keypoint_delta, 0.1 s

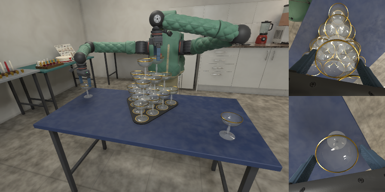R -486 389 1108, 0 100 0, -81 0 59, 102. L 72 160 915, 0 100 0, 10 0 -99, 91. Base. Camera 1220, -1 42 91, 100 3 0

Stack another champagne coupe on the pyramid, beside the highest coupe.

R500504501500500498500500498 L500504501499500504500500494 B500500500
